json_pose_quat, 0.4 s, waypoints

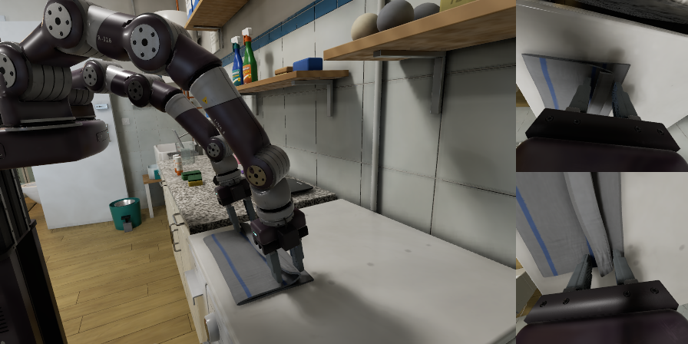R 469 -475 33, 18 7 -98, 98 -1 18, 40. L 473 -232 36, 18 -18 -97, 98 0 18, 40. Camera 233 -906 357, 38 89 -24, 91 -41 -6
{"right": {"position": [0.469, -0.475, 0.033], "rotation": [0.039, 0.706, 0.702, 0.088], "gripper": 0.040}, "left": {"position": [0.473, -0.232, 0.036], "rotation": [0.127, 0.708, 0.695, 0.001], "gripper": 0.040}}

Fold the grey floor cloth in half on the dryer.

{"right": {"position": [0.482, -0.475, 0.033], "rotation": [0.072, 0.701, 0.700, 0.119]}, "left": {"position": [0.486, -0.232, 0.036], "rotation": [0.155, 0.704, 0.692, 0.035]}}
